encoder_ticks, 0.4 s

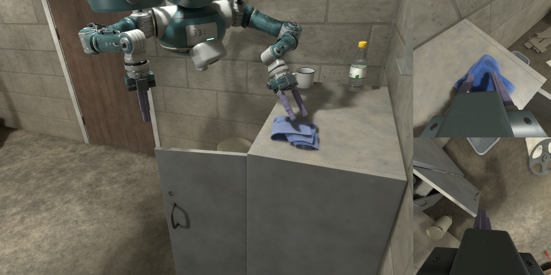R joints 87 56 -83 88 88 -94 32, 375 -289 1047, 0 0 -100, 0 -100 0, 0. L joints 63 47 -81 104 29 -68 74, 475 203 982, 67 8 -74, 12 -99 0, 41. Torso joints 645. Camera 1237 -397 1435, -82 29 -49, 36 93 -7
3033,2687,1107,3052,3050,974,2409,0,2760,2577,1127,3233,2374,1270,2893,41,645

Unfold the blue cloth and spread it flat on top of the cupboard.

3032,2687,1107,3053,3050,975,2409,0,2740,2493,1125,3037,2370,1369,2853,28,645
